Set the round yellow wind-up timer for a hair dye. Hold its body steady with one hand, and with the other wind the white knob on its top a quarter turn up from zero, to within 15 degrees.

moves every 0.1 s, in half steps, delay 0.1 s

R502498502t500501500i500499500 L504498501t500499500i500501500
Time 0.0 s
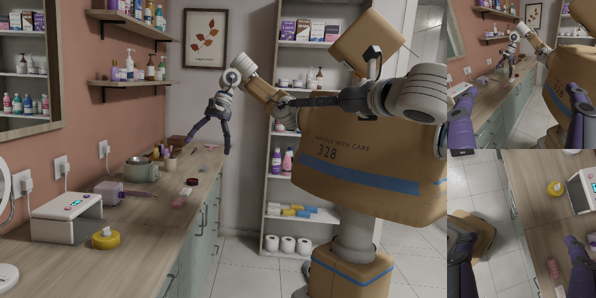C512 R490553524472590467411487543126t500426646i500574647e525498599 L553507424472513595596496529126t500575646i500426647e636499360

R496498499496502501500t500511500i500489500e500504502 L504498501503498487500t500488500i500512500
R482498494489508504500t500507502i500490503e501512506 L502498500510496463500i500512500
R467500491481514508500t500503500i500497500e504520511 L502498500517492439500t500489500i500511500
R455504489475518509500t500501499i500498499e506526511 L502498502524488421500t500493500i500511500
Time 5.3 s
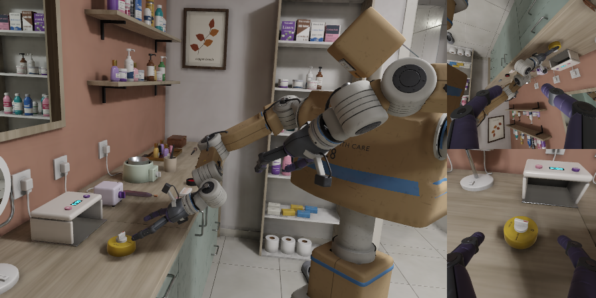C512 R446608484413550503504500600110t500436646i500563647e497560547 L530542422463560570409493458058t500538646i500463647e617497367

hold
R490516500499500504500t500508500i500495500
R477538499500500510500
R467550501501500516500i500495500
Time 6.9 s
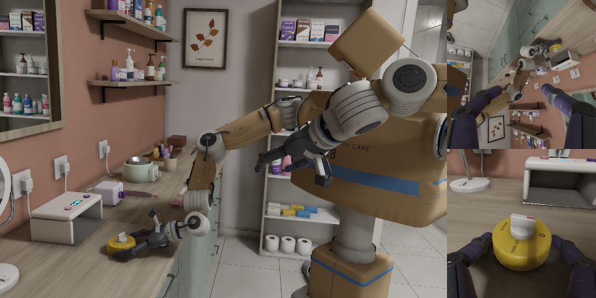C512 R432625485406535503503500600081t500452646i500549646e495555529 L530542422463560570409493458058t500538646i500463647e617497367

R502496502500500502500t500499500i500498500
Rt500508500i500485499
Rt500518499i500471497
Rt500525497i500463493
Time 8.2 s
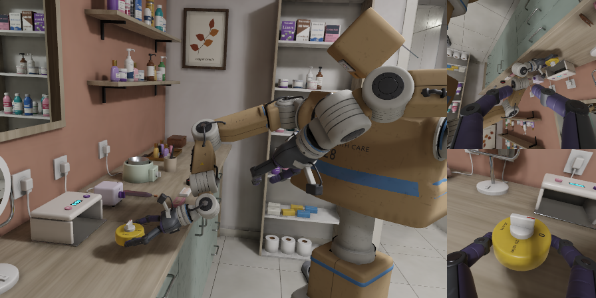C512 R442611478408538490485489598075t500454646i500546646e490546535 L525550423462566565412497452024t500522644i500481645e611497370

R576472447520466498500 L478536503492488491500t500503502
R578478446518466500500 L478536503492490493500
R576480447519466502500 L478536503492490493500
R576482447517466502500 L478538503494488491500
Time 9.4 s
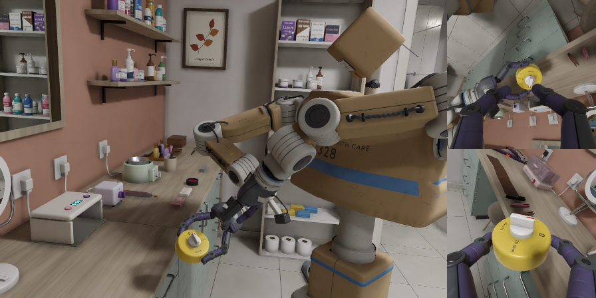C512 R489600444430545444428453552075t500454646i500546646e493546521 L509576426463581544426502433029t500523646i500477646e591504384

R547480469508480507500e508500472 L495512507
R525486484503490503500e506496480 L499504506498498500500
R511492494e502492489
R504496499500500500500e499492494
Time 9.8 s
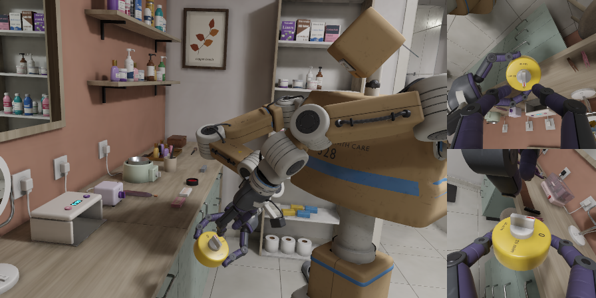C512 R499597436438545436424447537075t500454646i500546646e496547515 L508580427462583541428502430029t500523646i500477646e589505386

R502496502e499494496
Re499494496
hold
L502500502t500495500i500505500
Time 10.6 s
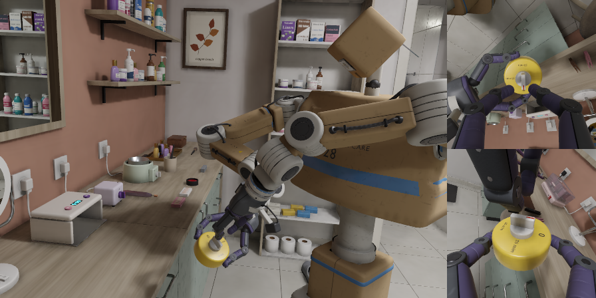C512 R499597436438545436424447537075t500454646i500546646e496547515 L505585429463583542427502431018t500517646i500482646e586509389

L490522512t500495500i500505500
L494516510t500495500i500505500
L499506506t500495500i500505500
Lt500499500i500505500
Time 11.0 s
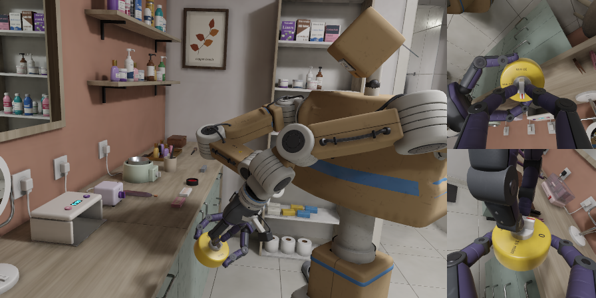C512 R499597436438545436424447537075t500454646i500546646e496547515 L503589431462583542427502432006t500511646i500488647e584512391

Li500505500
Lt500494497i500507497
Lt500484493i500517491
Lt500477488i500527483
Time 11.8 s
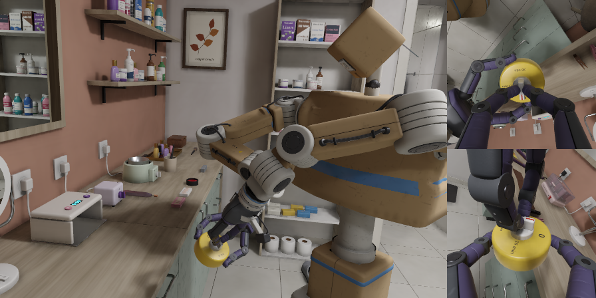C512 R499597436438545436424447537075t500454646i500545646e496547515 L503589431462582542417490446001t500509646i500491646e584511391

L504496501464580541500
L504498501460586543500
L504498501461588545500e497496507
L504498499463586545500e498502502
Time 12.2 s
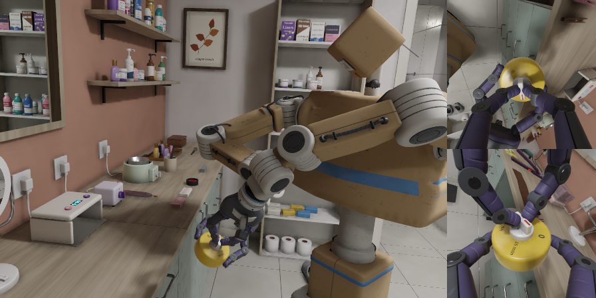C512 R499597436438545436424447537075t500454646i500545646e496547515 L503589431463583542411455509001t500509646i500491646e583508393

L504498499462584543500e498508500
L504496501465574538500
L504498501472560531500e500508498
L506498501480544523500
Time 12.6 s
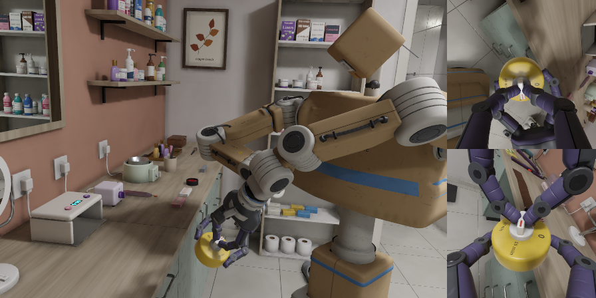C512 R499597436438545436424447537075t500454646i500545646e496548515 L503589431462583542441444558001t500509646i500491646e583508393

L506498499489526515500
L506498499495512507500
hold
hold
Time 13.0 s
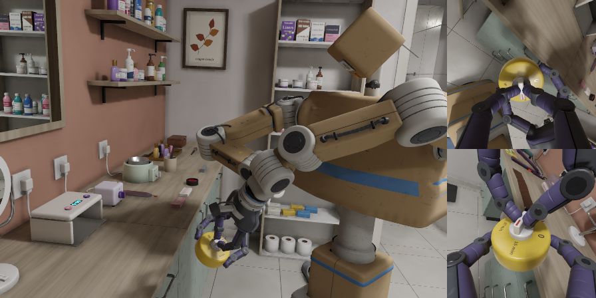C512 R500597436438545436424447537075t500453646i500545646e496548515 L503589431462582542458444571001t500509646i500491646e583508393

L506496499498502500500t500483492i500523488
L506496499498504500500t500494498i500508497
L506494499t500501500i500499500
L507492496t500503499i500497500
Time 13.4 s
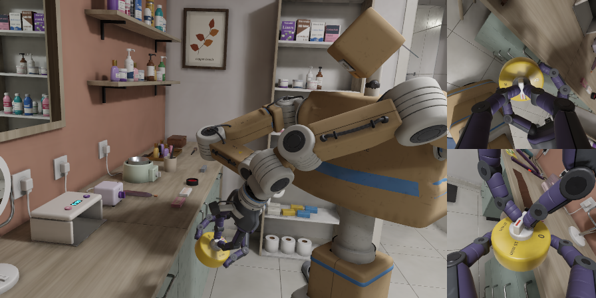C512 R499597436438545436424447537075t500453646i500545646e496548515 L503589431463583542460444573004t500511647i500491646e583507393

L516476488500500500500t500504499i500495500
R501496504 L522460481t500516499i500482500
R485502516497508497500 L526454478t500525500i500473500
R465508528492520493500 L528456480t500527500i500471500
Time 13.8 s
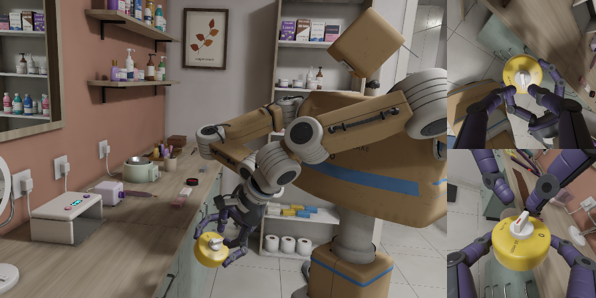C512 R498598438437545437424448539075t500454646i500545646e495547516 L507582427462583542460445573034t500527646i500476647e587502390

R447512540490528492500 L531458481t500518500
R439512548488530492500 L531460483
R433512551488532490500 L529464483
R433510549486534493500 L526472486
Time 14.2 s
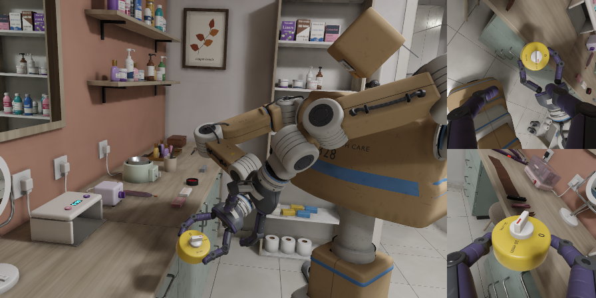C512 R484601447427545448432457559075t500454646i500545646e493547523 L513574423462582542460444573071t500544646i500457646e594496385

R431510552486534493500 L517482492
R431508552485534495500
R431506552485534495500
R431508552483532498500
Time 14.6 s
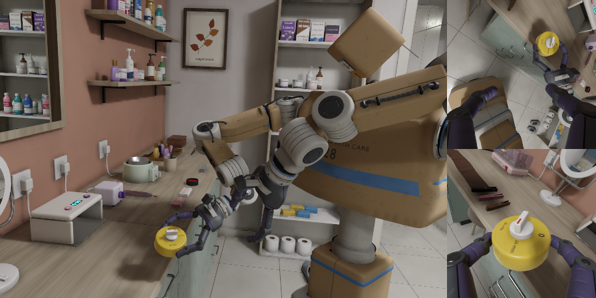C512 R469604458418543463447468578075t500454646i500545646e491546529 L514572422463583542460444573071t500544646i500456646e596494384

R431510552483532498500 L502498502
R433508549484532499500
R433512549484534499500
R433514549482532502500
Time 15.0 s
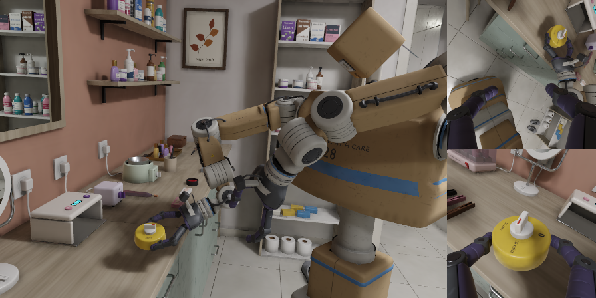C512 R453607469411541478468479592075t500454646i500545646e490545532 L514572422463583542460445573071t500544646i500456646e596494384

R435518549482532502500
R435522549480532504500e502508502
R440534546480530504500
R445542541481528506500
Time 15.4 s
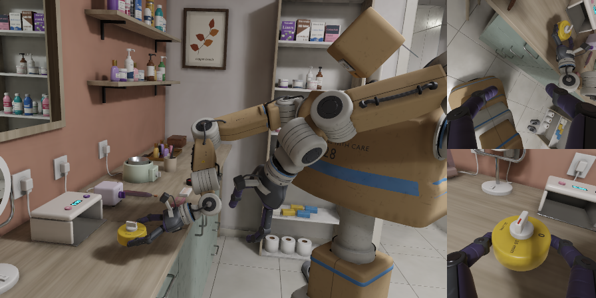C512 R438613480407537494490493599075t500454646i500545646e491546533 L514572423463583542460445573071t500544646i500456646e596494384

R463548528485522505500
R480546519491516504500
R491536508
R500522502
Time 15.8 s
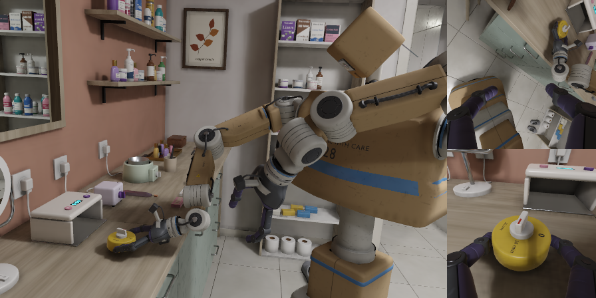C512 R431623485406534503503500600075t500454646i500545646e494553528 L514572422463583542460445573071t500544646i500456646e596494384

R504508501
R506500499
hold
R504496499
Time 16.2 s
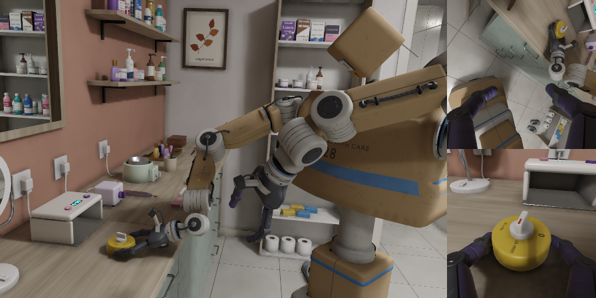C512 R432625485406534503503500600075t500454646i500545646e495553527 L514572423463583542460445573071t500544646i500456646e596494384

hold
hold
Rt500521497i500470495 L509490496t500504500i500495500
Rt500508500i500488500 L515482493t500516500i500484500
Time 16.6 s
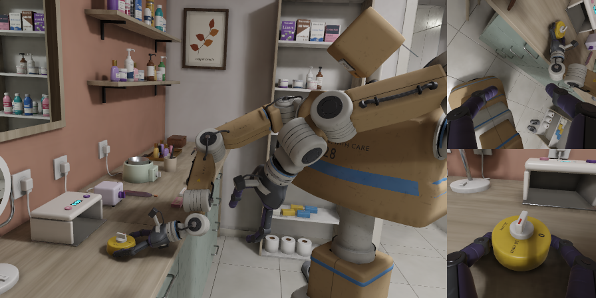C512 R432625485406534502503500600075t500454646i500545646e495553527 L514572422463583542460445573073t500545646i500455646e596494384

Rt500499500i500501500 L520476489t500517500i500480500
Rt500497500i500503500 L522476487t500513500i500485500
R504496499t500495500i500504500 L522474487t500509500
R508496500t500485500i500515500 L520476489
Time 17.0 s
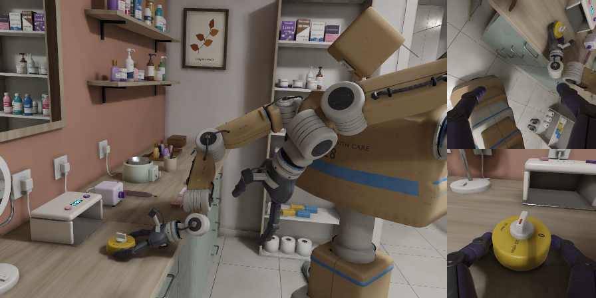C512 R432624485406534502503500600080t500451646i500548646e495553527 L518568420462583542460444573108t500562646i500437647e599491382

R522490499t500483500i500519500 L516478490t500503500
R535482501t500488500i500514500 L513484493t500499500
R549468500t500493500 L509490496
R555450498t500497500 L506494499
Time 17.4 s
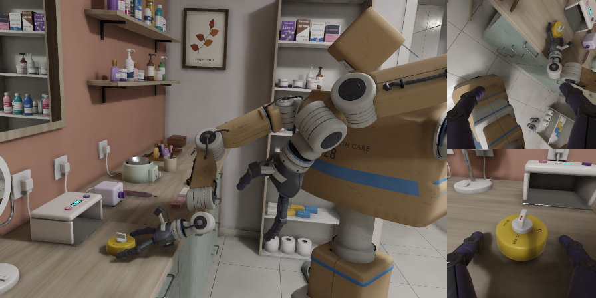C512 R438621485406534502502500600115t500434646i500566647e494553530 L520564418463583542460444573112t500565646i500436647e603488380

R553438497
R549434498t500501500
R541442499
R533454501
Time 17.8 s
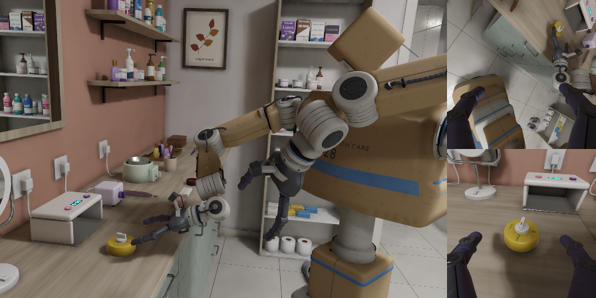C512 R448609484406534502502500600116t500433646i500566647e494554539 L520564418463583542460444573112t500565646i500436647e603488381

R520474500
hold
hold
R502496500
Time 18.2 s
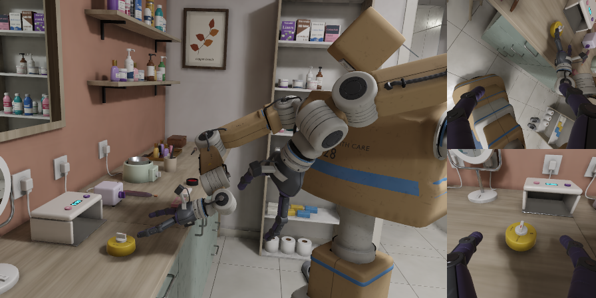C512 R450606484406534502503500600116t500433646i500566647e494555540 L520564418463583542460445573112t500565646i500436647e603488381

hold
hold
hold
hold
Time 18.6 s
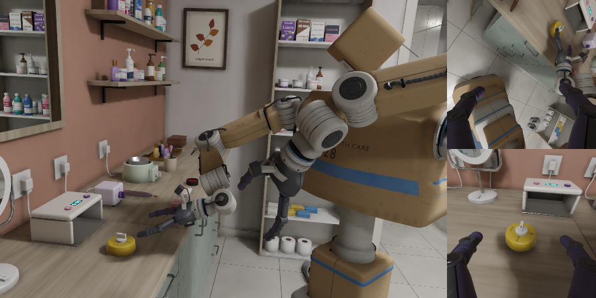C512 R450606484406534502503500600116t500433646i500566647e494555540 L520564418463583542460445573112t500565646i500436647e603488381

hold
hold
hold
hold
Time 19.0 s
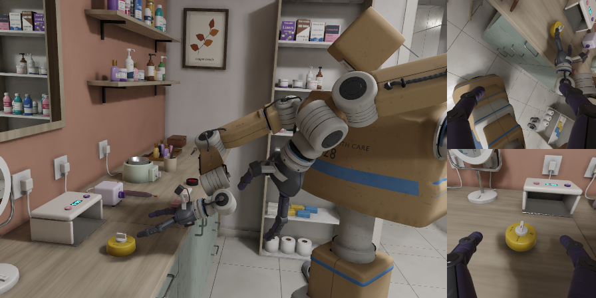C512 R450606484406534502503500600116t500433646i500566647e494555540 L520564418463583542460445573112t500565646i500436647e603488381

hold
hold
hold
hold
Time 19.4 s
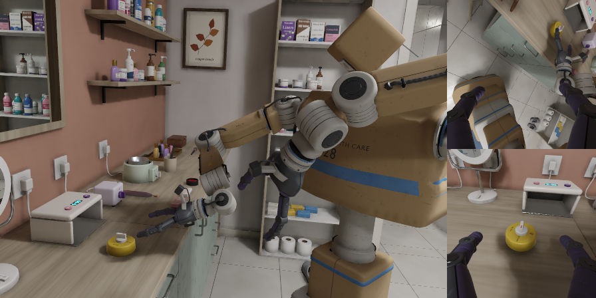C512 R450606484406534502503500600116t500433646i500566647e494555540 L520564418463583542460445573112t500565646i500436647e603488381

hold
hold
hold
hold
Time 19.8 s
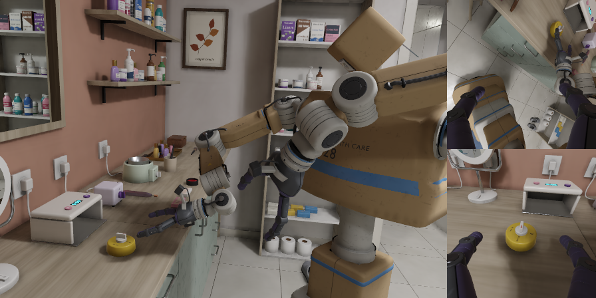C512 R450606484406534502503500600116t500433646i500566647e494555540 L520564418463583542460445573112t500565646i500436647e603488381

done
